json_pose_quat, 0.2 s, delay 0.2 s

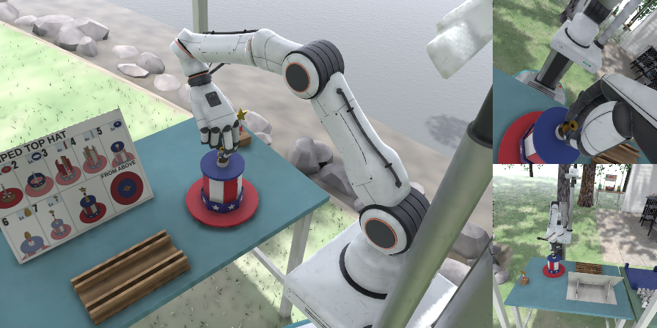R 583 42 1022, -1 0 -100, -99 16 1, 13, tips 21 50 176, 33 86 178, 9 84 178, -15 61 80, -31 60 72. Base. Camera -168 661 1857, 53 -51 -68, -66 -75 4
{"arm": {"position": [0.583, 0.042, 1.022], "rotation": [0.006, 0.649, -0.761, -0.001], "gripper": 0.013, "thumb": [0.021, 0.050, 0.176], "index": [0.033, 0.086, 0.178], "middle": [0.009, 0.084, 0.178], "ring": [-0.015, 0.061, 0.080], "little": [-0.031, 0.060, 0.072]}, "base": [0.000, 0.000, 0.000]}

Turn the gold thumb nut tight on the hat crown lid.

{"arm": {"position": [0.583, 0.044, 1.020], "rotation": [0.004, 0.898, -0.439, 0.000], "gripper": 0.025, "thumb": [0.021, 0.042, 0.176], "index": [0.033, 0.093, 0.178], "middle": [0.008, 0.093, 0.178], "ring": [-0.015, 0.060, 0.082], "little": [-0.031, 0.059, 0.074]}}
